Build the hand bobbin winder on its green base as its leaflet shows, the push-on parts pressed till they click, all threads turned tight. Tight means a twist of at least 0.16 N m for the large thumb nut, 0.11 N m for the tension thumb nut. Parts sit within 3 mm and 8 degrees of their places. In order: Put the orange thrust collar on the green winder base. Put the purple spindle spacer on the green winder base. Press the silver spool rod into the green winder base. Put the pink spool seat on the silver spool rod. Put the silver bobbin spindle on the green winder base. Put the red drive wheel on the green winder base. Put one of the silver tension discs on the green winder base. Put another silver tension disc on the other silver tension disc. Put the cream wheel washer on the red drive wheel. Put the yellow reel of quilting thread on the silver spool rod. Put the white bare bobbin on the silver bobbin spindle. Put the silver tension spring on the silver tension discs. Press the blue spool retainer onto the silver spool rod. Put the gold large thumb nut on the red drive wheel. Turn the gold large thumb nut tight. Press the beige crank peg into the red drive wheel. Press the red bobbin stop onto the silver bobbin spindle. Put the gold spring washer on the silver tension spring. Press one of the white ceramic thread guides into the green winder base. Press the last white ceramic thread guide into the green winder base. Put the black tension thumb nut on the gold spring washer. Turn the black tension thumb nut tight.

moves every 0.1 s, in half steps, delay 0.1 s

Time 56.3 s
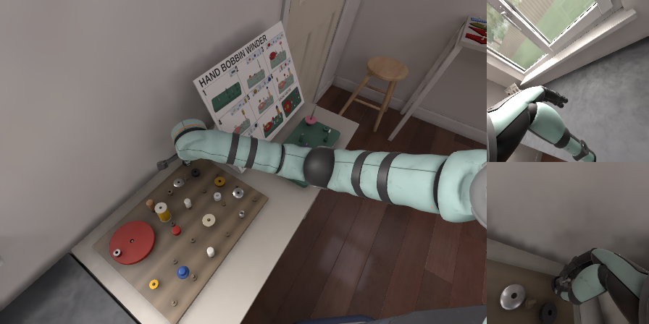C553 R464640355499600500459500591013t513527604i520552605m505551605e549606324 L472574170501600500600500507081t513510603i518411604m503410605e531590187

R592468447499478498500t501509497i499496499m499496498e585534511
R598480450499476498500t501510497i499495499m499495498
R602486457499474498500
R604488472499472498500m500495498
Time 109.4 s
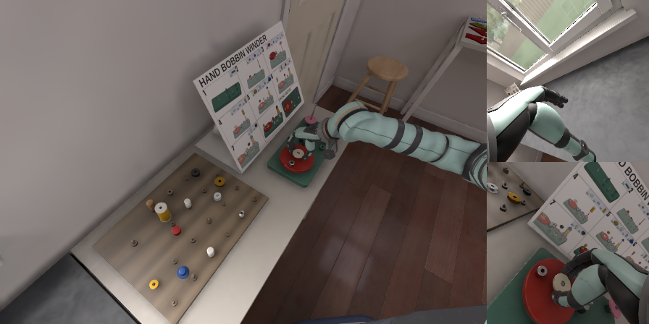C553 R546638361499600498428500569029t514518604i520559605m505560604e634601324 L472573170500600500600500507081t513510603i518411604m503410605e531590186

R502506499
R503508498
R502506496
R501502497
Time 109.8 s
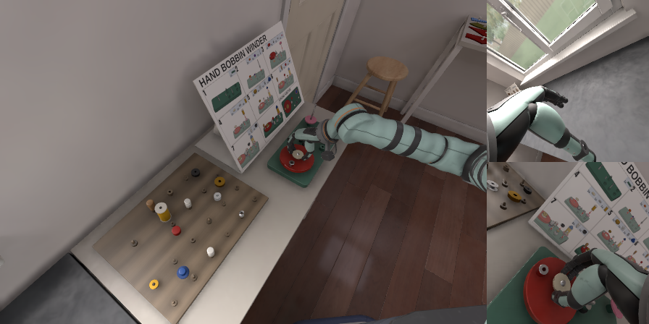C553 R546640362499600498428500569029t514518604i520559605m505559604e634601323 L472573170500600500600500507081t513510603i518411604m503410605e531590186

hold
hold
R502496499t500504499m500498500
Rt500501500i500499500m500499500
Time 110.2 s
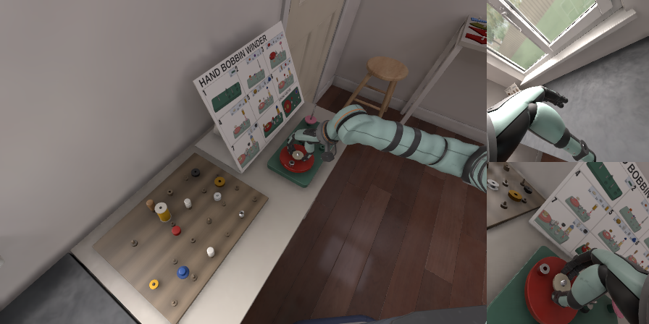C553 R546640361499600498428500569029t514518604i520559605m505559604e633602323 L472573170500600500600500507081t513510603i518411604m503410605e531590186

R502494499t500499500i500501500m500501500
R501490497t500499500i500502500
R493480492500498500500t500498500i500502500m500502500
R481468488500496500500t500498500i500503500m500503500
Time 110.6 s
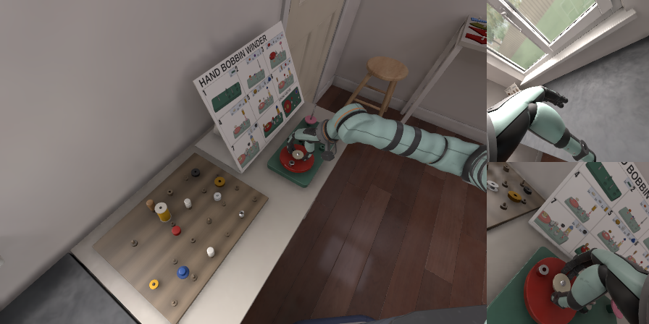C553 R545639361499600498428500569032t513517604i520561605m505561605e634601323 L472573170500600500600500507081t513510603i518411604m503410605e531590186

R455464478500490500500t500496500i500504500m500504500
R429464465500484500500i500504500
R418472458500482500500m500502500
R411480455501480502500m500502500e426512536
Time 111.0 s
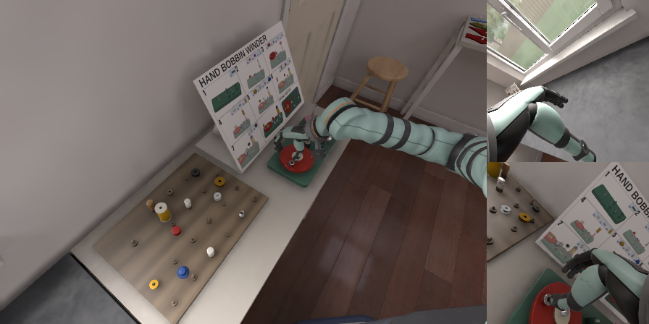C553 R533632355499600498422501563039t513513604i520565605m505565605e627600330 L472573170500600500600500507081t513510603i518411604m503410605e531590186

R411484455501478502500e420514530
R411488455500476500500t499500500
R410490453500474500500
R410494453501472502500
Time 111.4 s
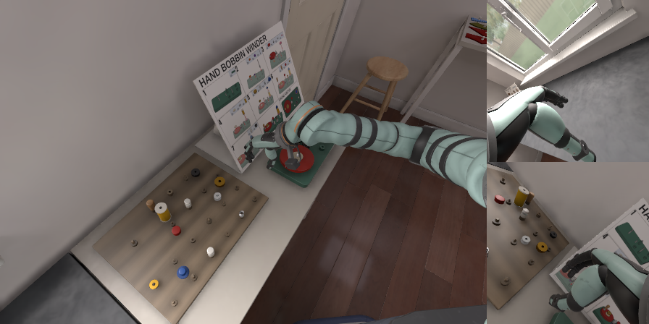C553 R513630345500600499412501548041t513513604i520566605m505566605e609602338 L472573170500600500600500507081t513510603i518411604m503410605e531590186

R409496456499470503500
R411496455499470503500
R411496455501468502500e413506497
R414496455501466502500e412508491
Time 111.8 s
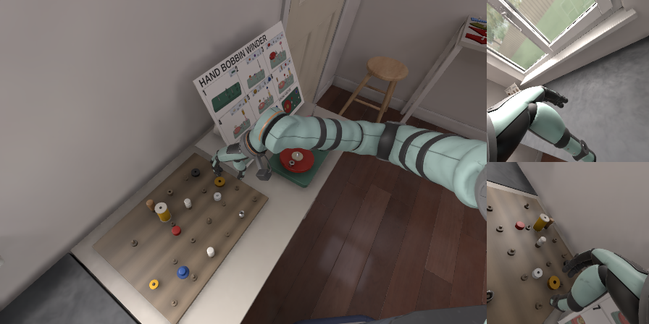C553 R493630334500600499404500527041t512513604i520566605m505566605e589602341 L472573170500600500600500507081t513510603i518411604m503410605e531590186

R417496456499466503500e417504488
R417498456499464503500e417500484
R420498458501464502500e418498478
R423498459500464500500e419496473
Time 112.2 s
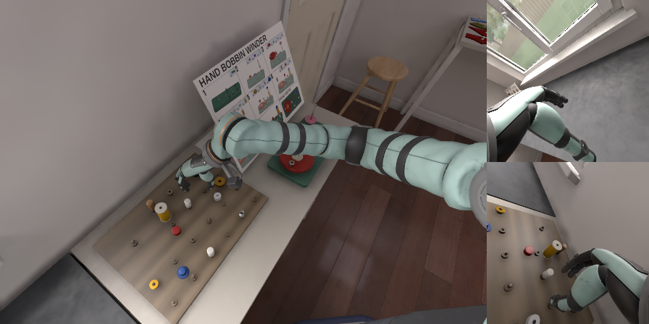C553 R474630325500600500400500501041t512513604i520566605m505566605e570602338 L472573170500600500600500507081t513510603i518411604m503410605e531590186

R426500460498466501500
R430502462499468503500
R445504469499474503500
R464504477499480503500
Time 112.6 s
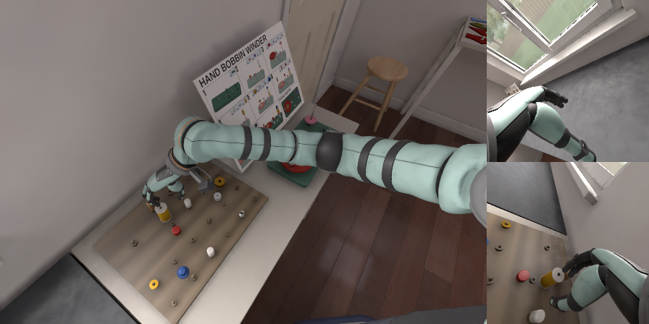C553 R458631317501600500403501476041t512513604i520566605m505566605e553600331 L472574170500600500600500507081t513510603i518411604m503410605e531590186

R483502487
hold
R501496497501500502500
hold
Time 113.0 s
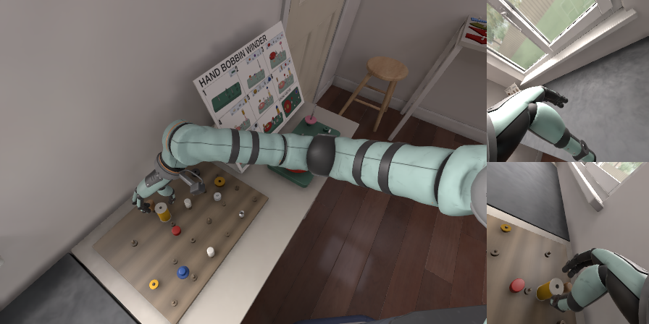C553 R454632314500600500405500470041t512513604i520566605m505566605e548600328 L472573170500600500600500507081t513510603i518411604m503410605e531590186

R502498499t500502500i500498500m500498500
R502510499t500504500m500499500
R503524498t501508499i499496499m500497499
R503532498t500501500i500499500m500500501
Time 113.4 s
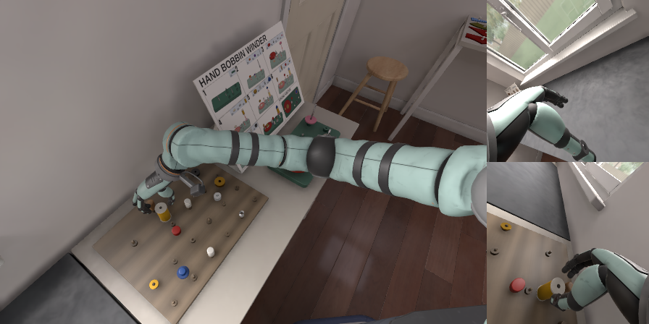C553 R454634314500600500405500469037t513515604i520564605m505565605e548600328 L472573170500600500600500507081t513510603i518411604m503410605e531590186

R502536499m500499501
R502532499
R503522498m500499500
R503510498
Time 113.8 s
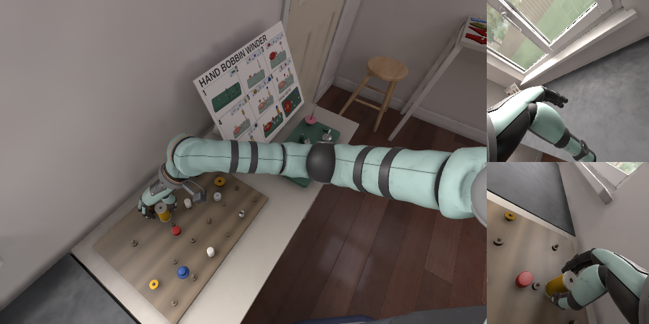C553 R454642315500600500405500470036t513516604i520563605m505564605e548603326 L472573170500600500600500507081t513510603i518411604m503410605e531590186

hold
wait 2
Rt500505500i500495500m500494500
Rt500510500m500490500
Rt500505500i500495500m500495500
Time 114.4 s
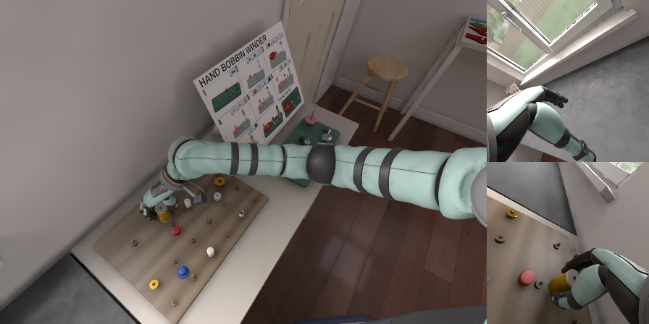C553 R454643315500600500405500470031t513518604i520561605m505561606e549604325 L472573170500600500600500507081t513510603i518411604m503410605e531590186

Rt500504500i500494500m500495500
Rt500500499i500499500m500498499
Rt500505499i499499500m500496499
Rt501509498i499498499m500496498
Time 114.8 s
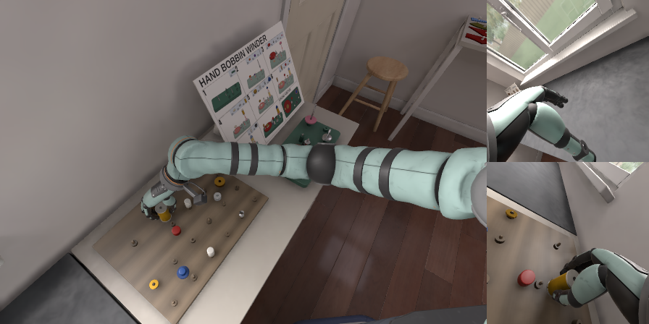C553 R454643315500600500405500470024t513520604i520557606m505557606e549604325 L472573170500600500600500507081t513510603i518411604m503410605e531590186

hold
R503484498i500497499m500495498
R506466499
R519446510500506500500t500505499i500498500m500496499
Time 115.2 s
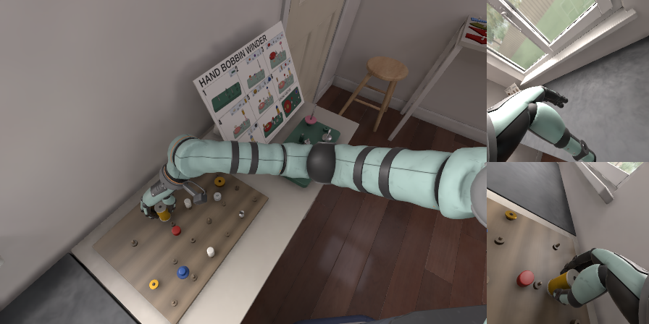C553 R454641315500600500405500470022t513522604i520556605m505557605e549603326 L472573170500600500600500507081t513510603i518411604m503410605e531590186

R539430528500514500500
R559434542500522500500t500506499
R574448552500526500500t500507498m500495498e565488543
R581462559499528498500t500508498i499497499e573490538
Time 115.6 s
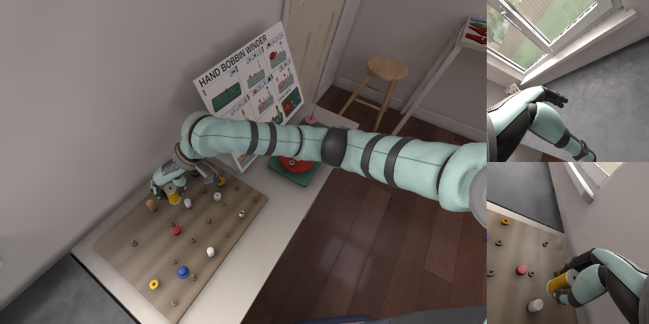C553 R464628322499600500402499482022t513522604i520556605m505557605e556599334 L472573170500600500600500507081t513510603i518411604m503410605e531590187

R583474563499530498500
R585480562499530498500
R586484561500530500500
R587486563502530499500e581490516
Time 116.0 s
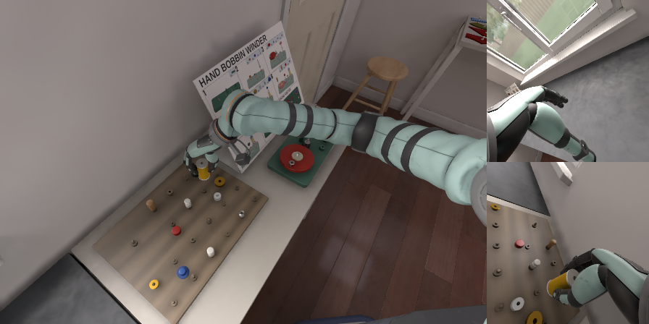C553 R481623336499600500400499504022t513522604i520556605m506556605e574597342 L472573170501600500600500507081t513510603i518411604m503410605e531590186

R587488563501528497500e577492509
R586488564499526498500e576490504
R586488564500526500500e573490499
R587488563502524499500e571490496
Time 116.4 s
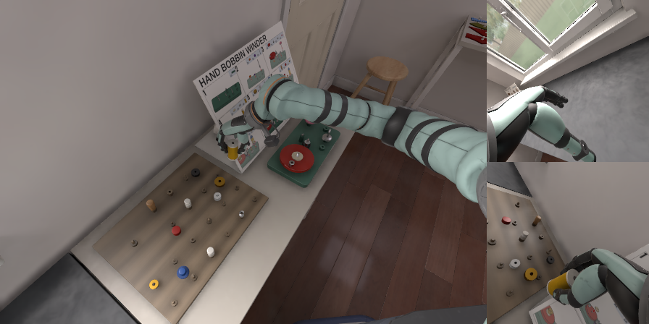C553 R500621351499600499403499525022t513522604i519556605m506556605e592595345 L472573170500600500600500507081t513510603i518411604m503410605e531590186

R587488563501522497500e568494490
R587488563501522497500
R587486563502522499500
R588486564502520499500
